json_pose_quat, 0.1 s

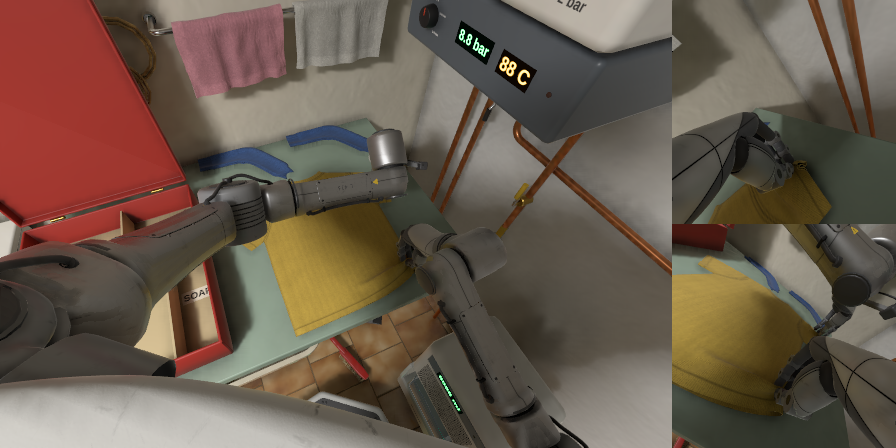R 516 -62 31, 2 2 -100, 79 61 3, 0, tips 18 47 131, 24 62 135, 6 62 134, -11 59 131. L 762 41 39, 2 1 -100, -99 -14 -2, 0, tips 19 -49 131, 25 -62 135, 6 -58 133, -11 -57 131. Base. Head 14 54. Camera 126 18 687, 56 14 -82, 25 -97 0
{"right": {"position": [0.516, -0.062, 0.031], "rotation": [0.005, 0.441, 0.898, 0.013], "gripper": 0.000, "thumb": [0.018, 0.047, 0.131], "index": [0.024, 0.062, 0.135], "middle": [0.006, 0.062, 0.134], "ring": [-0.011, 0.059, 0.131]}, "left": {"position": [0.762, 0.041, 0.039], "rotation": [0.010, -0.754, 0.657, -0.007], "gripper": 0.000, "thumb": [0.019, -0.049, 0.131], "index": [0.025, -0.062, 0.135], "middle": [0.006, -0.058, 0.133], "ring": [-0.011, -0.057, 0.131]}, "base": [0.000, 0.000, 0.000], "head": [0.251, 0.951]}

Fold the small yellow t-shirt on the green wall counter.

{"right": {"position": [0.515, -0.062, 0.033], "rotation": [0.017, 0.440, 0.898, 0.006], "thumb": [0.018, 0.058, 0.127], "index": [0.023, 0.052, 0.131], "middle": [0.006, 0.058, 0.132], "ring": [-0.011, 0.058, 0.131]}, "left": {"position": [0.761, 0.042, 0.044], "rotation": [0.008, -0.760, 0.650, -0.016], "thumb": [0.019, -0.061, 0.126], "index": [0.023, -0.051, 0.131], "middle": [0.007, -0.057, 0.133]}}
